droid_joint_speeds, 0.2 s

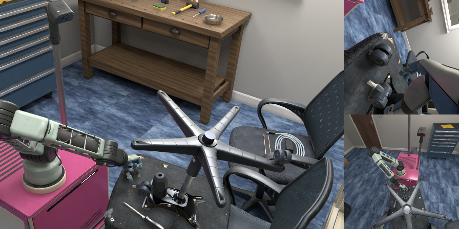R joints -114 -40 -92 140 -9 12 -91, 666 74 772, 42 11 -90, -21 98 2, 67, tips 13 0 104, 20 80 106, 5 79 105, -8 34 56, -17 33 50. Camera 1363 -903 1864, -41 73 -55, 85 52 7

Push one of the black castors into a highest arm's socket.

[-0.42, -0.03, -0.43, -0.04, -0.12, -0.21, -0.03, 0.25, 0.001, -0.007, -0.004, 0.000, -0.006, 0.000, 0.000, -0.003, 0.000, -0.004, -0.002, 0.001, -0.001, 0.000, 0.005]
